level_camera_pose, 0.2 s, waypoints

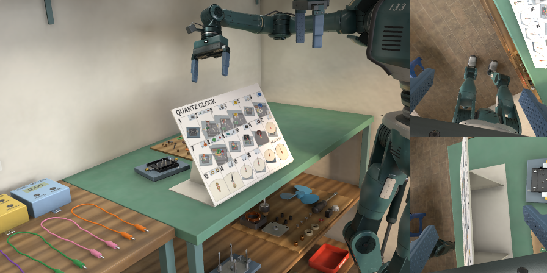R 0 245 1341, -10 85 -51, -80 23 55, 110. L 247 119 1056, 0 100 0, -11 0 99, 110. Base. Camera 571, -2 32 95, 100 5 0
R500561585490585449420523555110 L562530514500600500489500599110 B500500500

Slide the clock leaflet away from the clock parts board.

R506562587506584446433544560110
